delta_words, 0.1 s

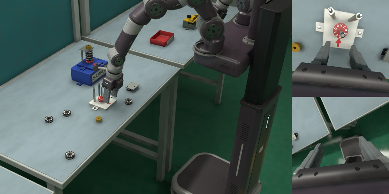R 347 866 1991, -43 90 2, 67 30 68, 94. L -138 1028 1547, -14 98 10, 52 -1 86, 52. Base. Camera 1925, 1 55 83, 100 -2 0

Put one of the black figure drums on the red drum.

R right 1 tipaway 0 L right 23 up 10 near 5 tipaway 6 cw 2 tipleft 9 B500500500
